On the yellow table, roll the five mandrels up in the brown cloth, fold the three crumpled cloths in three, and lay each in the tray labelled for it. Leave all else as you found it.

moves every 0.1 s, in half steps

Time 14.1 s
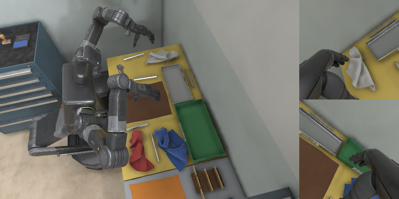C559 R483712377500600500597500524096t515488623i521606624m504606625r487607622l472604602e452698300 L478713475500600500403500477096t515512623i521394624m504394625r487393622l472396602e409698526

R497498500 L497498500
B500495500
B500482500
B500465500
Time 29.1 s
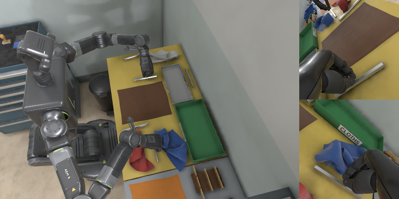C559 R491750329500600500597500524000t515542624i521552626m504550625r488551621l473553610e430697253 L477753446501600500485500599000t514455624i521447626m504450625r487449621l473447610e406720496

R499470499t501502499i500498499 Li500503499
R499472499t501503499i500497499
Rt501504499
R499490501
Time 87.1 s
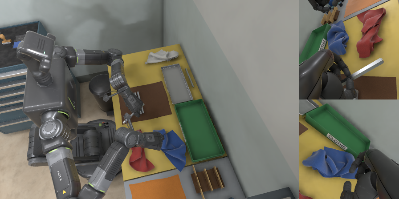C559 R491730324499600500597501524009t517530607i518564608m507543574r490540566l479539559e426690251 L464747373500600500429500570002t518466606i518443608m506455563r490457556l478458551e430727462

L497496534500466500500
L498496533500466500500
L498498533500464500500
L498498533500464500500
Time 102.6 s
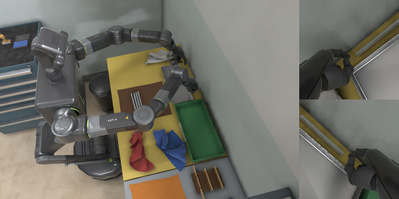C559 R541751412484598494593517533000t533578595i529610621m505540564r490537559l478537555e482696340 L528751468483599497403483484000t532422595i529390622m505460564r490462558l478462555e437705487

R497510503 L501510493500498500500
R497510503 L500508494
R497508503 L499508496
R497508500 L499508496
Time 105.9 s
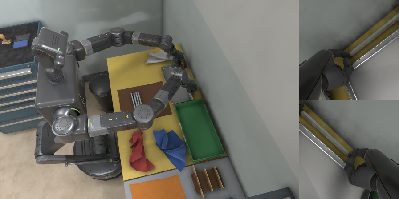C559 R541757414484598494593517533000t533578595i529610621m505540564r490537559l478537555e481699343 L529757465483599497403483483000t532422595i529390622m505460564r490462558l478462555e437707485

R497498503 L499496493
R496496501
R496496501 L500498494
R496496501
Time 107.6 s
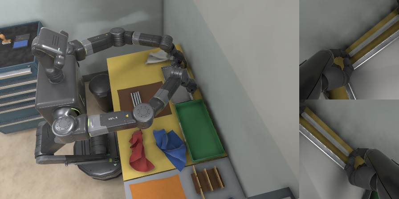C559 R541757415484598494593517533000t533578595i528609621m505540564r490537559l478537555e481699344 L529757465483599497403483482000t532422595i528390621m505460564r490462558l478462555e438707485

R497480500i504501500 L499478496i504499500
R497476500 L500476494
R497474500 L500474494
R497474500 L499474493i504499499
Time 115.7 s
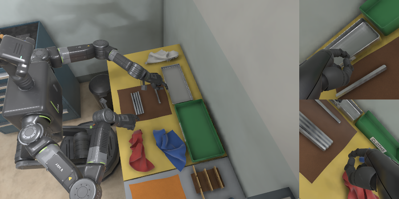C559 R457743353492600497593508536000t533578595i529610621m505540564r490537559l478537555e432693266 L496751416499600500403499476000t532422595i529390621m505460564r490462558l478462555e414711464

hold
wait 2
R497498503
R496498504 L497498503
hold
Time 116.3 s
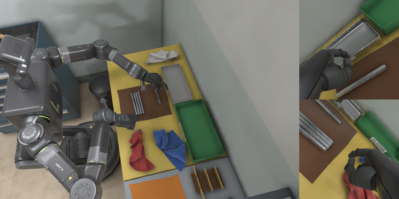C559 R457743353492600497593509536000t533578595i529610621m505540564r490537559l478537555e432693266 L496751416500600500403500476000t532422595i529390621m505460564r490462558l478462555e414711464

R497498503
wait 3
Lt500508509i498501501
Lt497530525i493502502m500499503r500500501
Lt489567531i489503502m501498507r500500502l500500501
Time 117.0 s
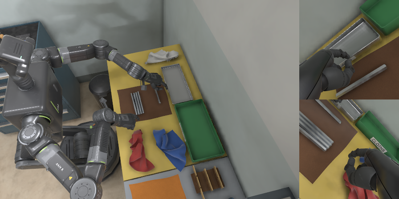C559 R457743353492600497593509536000t533578595i529610621m505540564r490537559l478537555e432693266 L496751416499600500403500476000t532426599i528390622m505460564r490462558l478462555e414711464

Lt487576521i490504502m501499507r500499505l501499503
Lt486558506i493503501m501499506
Lt491534496m500498504l501500502
Ll500500502
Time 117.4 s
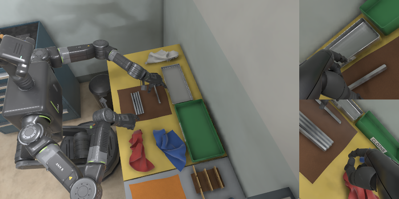C559 R457743353492600497593509536000t533578595i529610621m505540564r490537559l478537555e432693266 L496751416500600500403500476064t517505625i516394624m506458573r490462563l479462558e414711464

Lr500499501
Lt499496501i500503501r500498503l500499502
Lt500488501i500509502
Lt500485500i500511501
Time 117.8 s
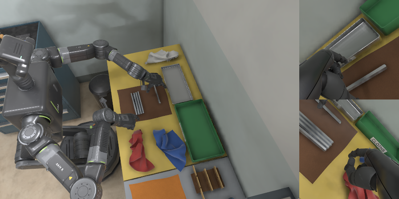C559 R457743353492600497593509536000t533578595i529610621m505540564r490537559l478537555e432693266 L496751416500600500403500476064t515506625i515398625m506456574r490460566l478461560e414711464

Lt500489498i500512501
Lt500492493i500511493
Lt500490487i500512487
Lt500490485i500512483
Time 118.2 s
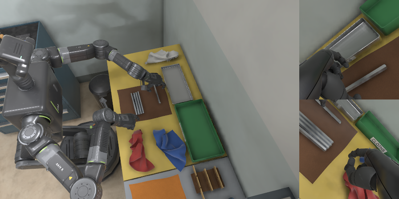C559 R457743353492600497593509536000t533578595i529610621m505540564r490537559l478537555e432693266 L496751416500600500403500476040t516491618i515415619m506456574r490460566l478461560e414711464

Lt501490488i501510488
Lt501488494i501510495
Li501510499
Lt500496499i500505499
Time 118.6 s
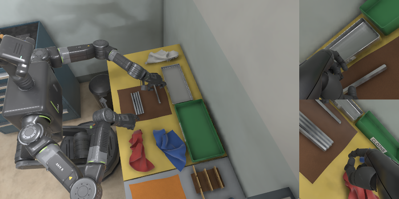C559 R457743353492600497593509536000t533578595i529610621m505540564r490537559l478537555e432693266 L496751416500600500403500476020t517478607i517429608m506456574r490460566l478461560e414711464

Lt501495500i501505500
Lt500503499i501502499r500500499l501500499
Lt500500499i501504499m500500497r500500497l501500497
Lt500501500i500502500m500500501r500501500l501500500
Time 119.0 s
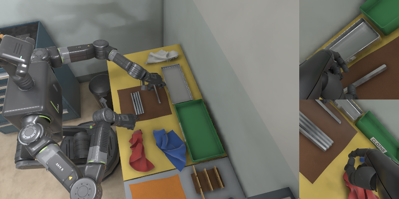C559 R457743353492600497593509536000t533578595i529610621m505540564r490537559l478537555e432693266 L496751416500600500403500476017t517477606i518433607m506456574r490460565l479461559e414711464

Lt500497500m500500501r500500501l500500501
Lt500496501
Lt500499500i500502500
Lt500497499i500504498m500500497r500500498l500500498
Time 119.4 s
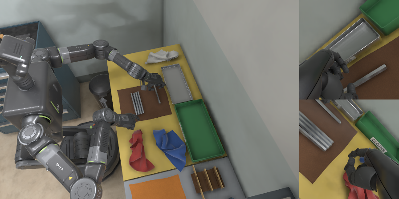C559 R457743353492600497593509536000t533578595i529610621m505540564r490537559l478537555e432693266 L496751416500600500403500476013t517474607i517434608m506456574r490460566l479461560e414711464

Lt500500499i500501500m500500499r499500500l500500499
Lt501499500i500498500m500500501r500500501l501500500
Lt500500501m500500502r500500501l500500501
hold
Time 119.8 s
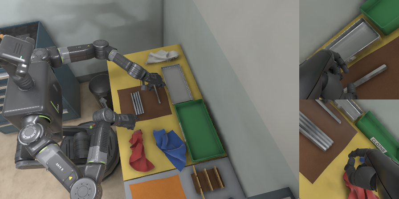C559 R457743353492600497593509536000t533578595i529610621m505540564r490537559l478537555e432693266 L496751416500600500403500476012t517473606i518435607m506457574r490460566l479461559e414711464

hold
L499504501
L499512501e500500503
L499522501499500499500
L499528501
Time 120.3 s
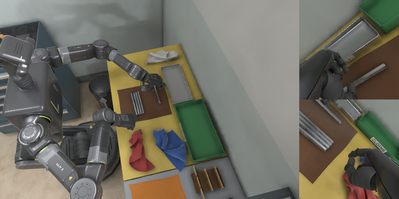C559 R457743353492600497593509536000t533578595i529610621m505540564r490537559l478537555e432693266 L496753416500600500403500476012t517472607i518434607m506457574r490460566l478461560e414711464

L497534500
L497534500
L497532503
L499528501
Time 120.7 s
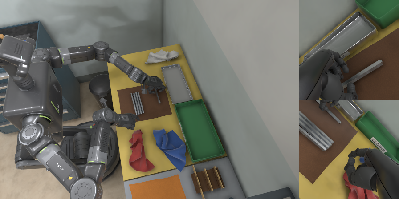C559 R457743353492600497593509536000t533578595i529610621m505540564r490537559l478537555e432693266 L496759415500600500403500476012t517472607i518434607m506457574r490460566l478461560e413715464

L499518501
hold
hold
hold
hold
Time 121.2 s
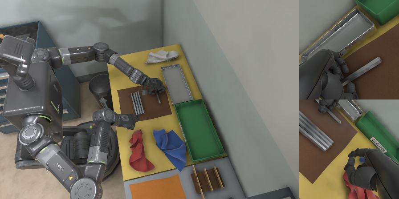C559 R457743353492600497593509536000t533578595i529610621m505540564r490537559l478537555e432693266 L496763416500600500403500476012t517472607i518434607m506457574r490460566l478461560e412716464

L497500503
L494500503
L494500503
L496500501
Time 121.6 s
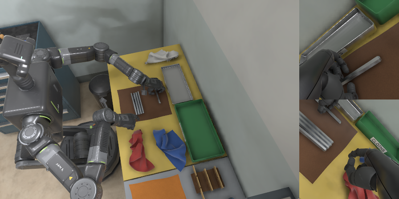C559 R457743353492600497593509536000t533578595i529610621m505540564r490537559l478537555e432693266 L495763416500600499403500476012t517472607i518434607m506457574r490460566l478461560e412716464

hold
L499500501
L499500501
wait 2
Lt500496500i500503501
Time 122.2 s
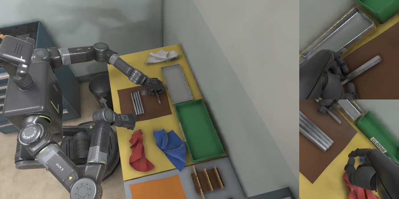C559 R457743353492600497593509536000t533578595i529610621m505540564r490537559l478537555e432693266 L495764416500600500403500476012t517472607i518434607m506457574r490460566l478461560e412716464

Lt500495500i500504501
L499500501i500505501
Li500505500
Li501505500
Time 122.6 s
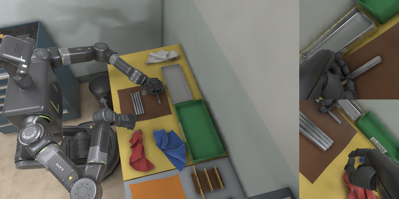C559 R457743353492600497593509536000t533578595i529610621m505540564r490537559l478537555e432693266 L496763416500600500403500476004t517468607i518439608m506457574r490460566l478461560e412716464

Lt501499500i501505500
Lt501497500i501505500
Lt500499499i500502499
L496500501t500496498i500504498m500500498r500500498l501500498
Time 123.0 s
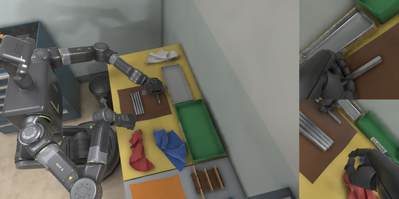C559 R457743353492600497593509536000t533578595i529610621m505540564r490537559l478537555e432693266 L496763416500600499403500476003t517468607i519442608m506457574r490460566l478461560e412716464

Lt501494497i501506497m500500497r500500497
Lm500500497l501499497
Lm500500497r500500497
Lm500500497r500500497l501500497
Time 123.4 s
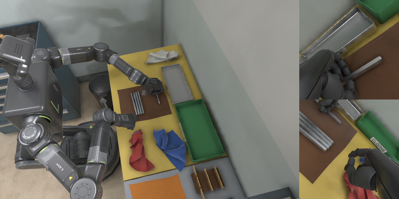C559 R457743353492600497593509536000t533578595i529610621m505540564r490537559l478537555e432693266 L495764416500600500403500476002t518467606i519443607m506456571r490460562l479460556e412716464

Lm500500497r500500497l500500498
Lm500500497r500500497l500500498
Lm500500497r500500497l500500498
hold
Lm500500497r500499498l500499498
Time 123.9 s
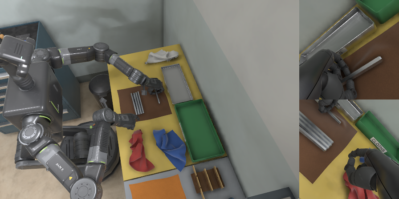C559 R457743353492600497593509536000t533578595i529610621m505540564r490537559l478537555e432693266 L495764416500600500403500476002t518466606i519443607m506456566r490460558l479460553e412716464

hold
hold
Lm500499498r499499499l500499499
hold
hold
Lr500499499
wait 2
L499496501
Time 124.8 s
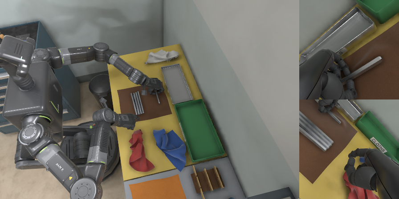C559 R457743353492600497593509536000t533578595i529610621m505540564r490537559l478537555e432693266 L495764416500600500403500476002t518466606i519443607m506455563r490458556l478458551e412716464

L499492501
L499488501
L497484500
L497482500
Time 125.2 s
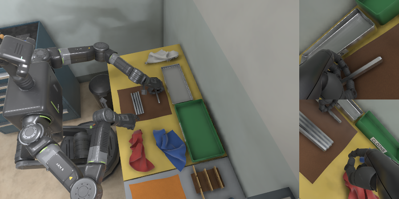C559 R457743353492600497593509536000t533578595i529610621m505540564r490537559l478537555e432693266 L495762416500600500403500476002t518466607i519443607m506455563r490458556l478458551e412716464

L499480501
L499480501
L499480501
L499482501
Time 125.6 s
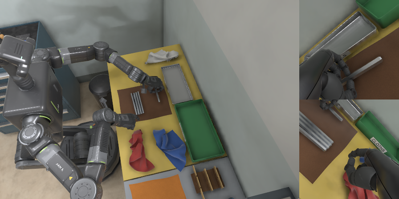C559 R457743353492600497593509536000t533578595i529610621m505540564r490537559l478537555e432693266 L495759416500600499403500476002t518466607i519443607m506455563r490458556l478458551e412715464

L499482501
L499484501
L497488500
L497492500
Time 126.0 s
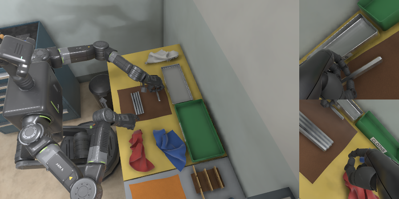C559 R457743353492600497593509536000t533578595i529610621m505540564r490537559l478537555e432693266 L495756416500600500403500476002t518466607i519443607m506455563r490458556l478458551e413713464

hold
hold
hold
L483492491
L469486480
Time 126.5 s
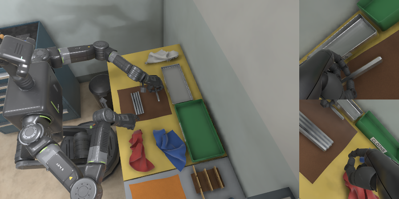C559 R457743353492600497593509536000t533578595i529610621m505540564r490537559l478537555e432693266 L494756415500600499403500476002t518466607i519443607m506455563r490458556l478458551e413713465

L449482466
L438484460
L430488454e497502503
L428492456e499502501
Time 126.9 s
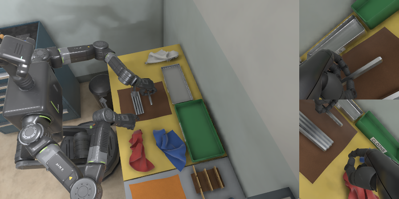C559 R457743353492600497593509536000t533578595i529610621m505540564r490537559l478537555e432693266 L482753407501600499403500476002t518466607i519443607m506455563r490458556l478458551e412714466

L428500458e499506499
L430508463
L438512468
L451514476
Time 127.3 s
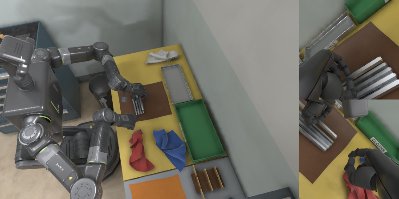C559 R457743353492600497593509536000t533578595i529610621m505540564r490537559l478537555e432693266 L470755400501600500403500476002t518466607i519443607m506455563r490458556l478458551e411717466

L472508486
hold
hold
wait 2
L499500501
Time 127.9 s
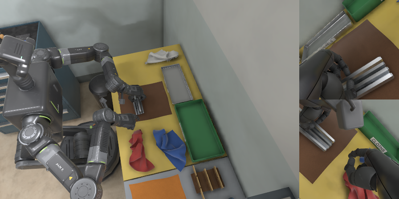C559 R457743353492600497593509536000t533578595i529610621m505540564r490537559l478537555e432693266 L468756399500600500403500476002t518466607i519443607m506455563r490458556l478458551e411718465

L499504501
L496508501
L496508501
L499508501
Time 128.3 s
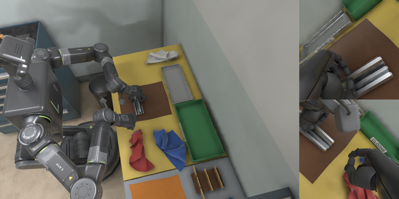C559 R457743353492600497593509536000t533578595i529610621m505540564r490537559l478537555e432693266 L468758399500600500403500476002t518466607i519443607m506455563r490458556l478458551e410719465

L499508501
L499508501501502501500
L497508500
L499506501
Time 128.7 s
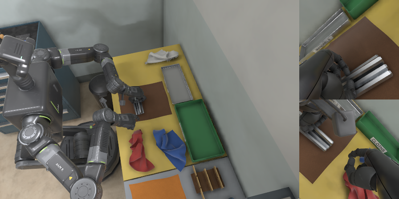C559 R457743353492600497593509536000t533578595i529610621m505540564r490537559l478537555e432693266 L468759399499600500403500476002t518466607i519443607m506455563r490458556l478458551e410720465

hold
hold
hold
Lt500496498i500504498r500499500
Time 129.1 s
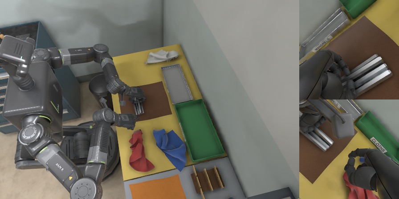C559 R457743353492600497593509536000t533578595i529610621m505540564r490537559l478537555e432693266 L468760399499600500403499477002t518466607i519443607m506455563r490458556l478458551e410720465

Lt500499499i500501499
Lt500501500i500499500r500501500
Lt500502500i500499500r500501500
Lt500503501i500498500
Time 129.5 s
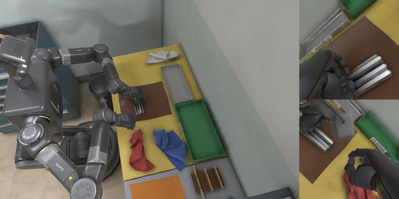C559 R457743353492600497593509536000t533578595i529610621m505540564r490537559l478537555e432693266 L468760399499600500403499477004t518468607i518442608m506455563r490458556l478458551e410720465

Lt500503501i500498500
Lt500504500i500494500m500500502r500500501l500501501
Lt500502499i499495500m500501506r500502503l500501504
Lr500501506l500501503
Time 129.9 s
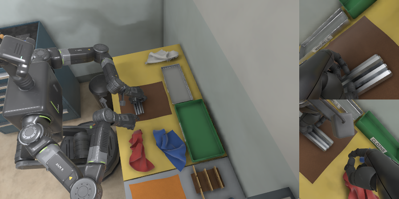C559 R457743353492600497593509536000t533578595i529610621m505540564r490537559l478537555e432693266 L468760399499600500403499477010t518472607i518437608m506456565r490459558l478459552e410720465

Lm500500506l501501506
Lm500500506r500500503l501501504
Lr500500502l501501504
Lr500500502l500500502
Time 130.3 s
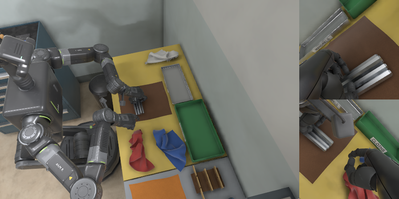C559 R457743353492600497593509536000t533578595i529610621m505540564r490537559l478537555e432693266 L468760399499600500403499477010t518472606i518435608m506456573r490460563l479461558e410720465

Lr500500502
Lm500500501r500500502l500500501
Lr500500502
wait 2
L497484500500498497500
L497470500
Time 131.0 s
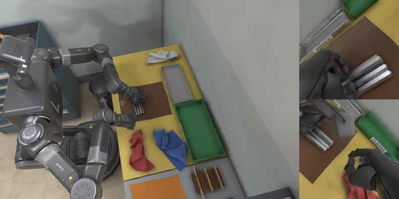C559 R457743353492600497593509536000t533578595i529610621m505540564r490537559l478537555e432693266 L468759399500600500403500476010t518472606i518435608m506457574r490460566l479461560e410720465

L499458501
L496456504
L490458510e504476510
L483464517
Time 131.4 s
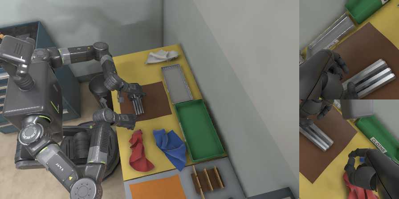C559 R457743353492600497593509536000t533578595i529610621m505540564r490537559l478537555e432693266 L467751400501600500403501476010t518472606i518435608m506457574r490460566l479461560e411716465

L473470527500502500500
L463472534500506500500
L453476543500508500500
L446480550500508500500
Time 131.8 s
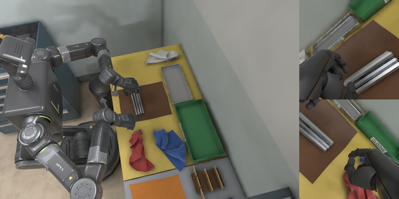C559 R457743353492600497593509536000t533578595i529610621m505540564r490537559l478537555e432693266 L460746406501600500402501479010t518472606i518435608m506457574r490460566l479461560e408714472

L440486559500508500500
L437488559499510501500
L444492552500510503500e446488559
L456494541500508500500e456488546
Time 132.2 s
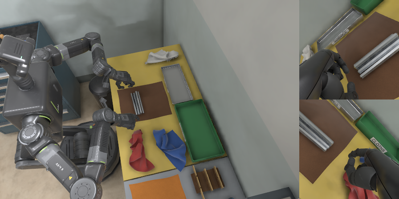C559 R457743353492600497593509536000t533578595i529610621m505540564r490537559l478537555e432693266 L449745417500600500401500485010t518472606i518435608m506457574r490460566l479461560e397713485

L474498525
hold
hold
hold
